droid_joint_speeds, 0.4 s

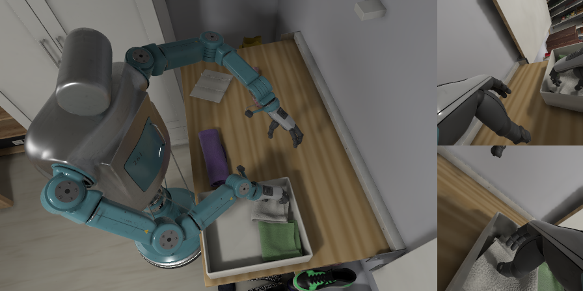R joints 52 4 -68 68 12 -56 56, 567 40 832, 9 9 -99, 97 21 11, 40, tips 15 19 124, 21 74 125, 4 74 125. L joints 66 55 -70 99 58 -46 36, 564 230 962, 5 -19 -98, -96 25 -10, 87, tips 15 4 124, 21 -98 125, 4 -97 125. Torso joints 349. Base. Camera 592 -408 1915, -23 50 -84, 96 27 -11

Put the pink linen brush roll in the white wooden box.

[0.05, 0.11, -0.02, 0.32, 0.07, -0.23, 0.04, 0.50, 0.000, -0.005, 0.000, 0.000, 0.006, 0.000, 0.000, 0.007, 0.000, 0.00, 0.00, 0.00, 0.00, 0.00, 0.00, 0.00, 0.10, 0.000, 0.000, 0.000, 0.000, 0.000, 0.000, 0.000, 0.000, 0.000, 0.000, 0.000, 0.000, 0.000]
